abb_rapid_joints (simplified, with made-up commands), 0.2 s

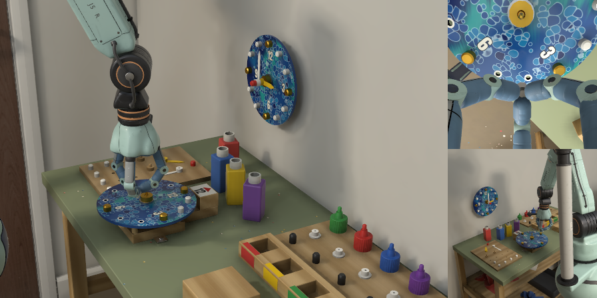R joints 19 14 133 7 26 41, 314 -112 114, 1 1 -100, 40 -92 0, 6, tips 0 -12 133, 10 6 134, -9 5 133. Torso joints 278. Base. Camera -145 -1325 779, 43 81 -41, 88 -47 1
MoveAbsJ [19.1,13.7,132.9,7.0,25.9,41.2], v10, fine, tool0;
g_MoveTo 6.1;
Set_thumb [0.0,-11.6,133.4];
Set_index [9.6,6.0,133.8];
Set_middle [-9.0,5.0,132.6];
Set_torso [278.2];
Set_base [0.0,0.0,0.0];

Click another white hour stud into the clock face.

MoveAbsJ [21.4,16.2,132.6,7.1,23.8,38.7], v150, fine, tool0;
g_MoveTo 0.0;
Set_thumb [0.0,-3.1,127.3];
Set_index [-1.4,-1.4,124.8];
Set_middle [1.0,-1.5,124.7];
